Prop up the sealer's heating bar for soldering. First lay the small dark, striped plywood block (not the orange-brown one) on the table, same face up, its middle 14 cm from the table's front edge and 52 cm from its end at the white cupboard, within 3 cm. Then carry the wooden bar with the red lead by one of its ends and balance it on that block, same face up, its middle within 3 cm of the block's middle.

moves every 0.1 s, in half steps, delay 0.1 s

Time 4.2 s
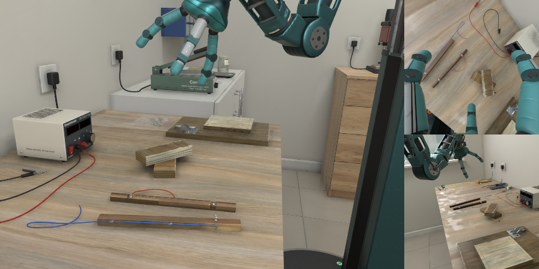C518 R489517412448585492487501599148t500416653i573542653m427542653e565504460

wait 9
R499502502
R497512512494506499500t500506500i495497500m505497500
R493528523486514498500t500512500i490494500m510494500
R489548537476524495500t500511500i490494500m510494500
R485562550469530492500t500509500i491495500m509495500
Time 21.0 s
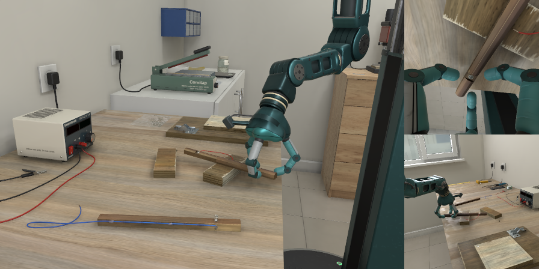C518 R541580427498600497560504580047t500469636i528516636m473516636e603508484

R500444500499500502500
R500436500496500505500
R502430501492500507500
R502430501491500509500
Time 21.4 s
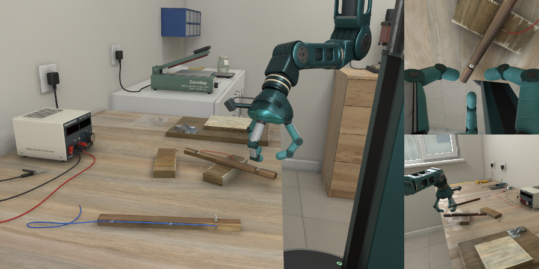C518 R541570427496600495560506580047t500469636i528516636m473516636e605507485

R502434501490500511500
R500450500493500510500
R500466500495500506500
R500484500498500504500
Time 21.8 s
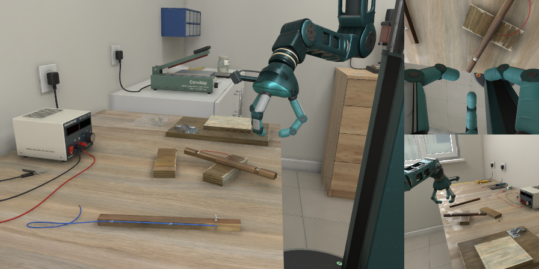C518 R541555427488599489559516579047t500469636i528516636m473516636e609505489

hold
hold
hold
hold
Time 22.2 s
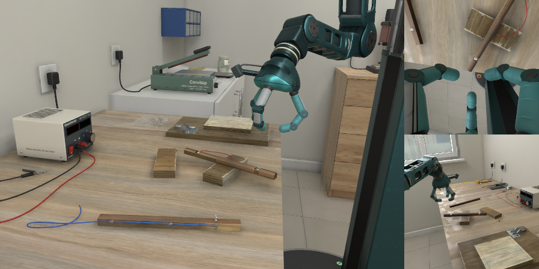C518 R541554427487598488559517579047t500469636i528516636m473516636e610505489

hold
hold
hold
hold
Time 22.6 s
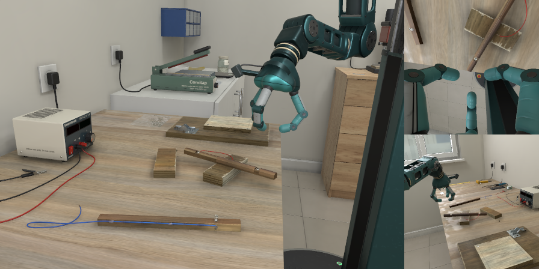C518 R541554427487598488559517579047t500469636i528516636m473516636e609505489

hold
hold
hold
hold
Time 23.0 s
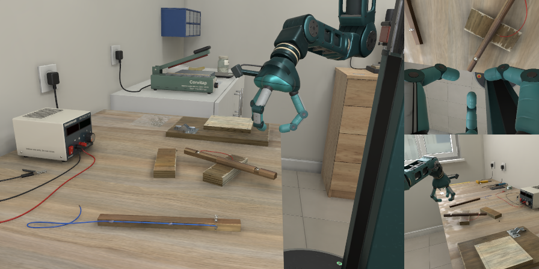C518 R541554427487598488559517579047t500469636i528516636m473516636e609505489

done
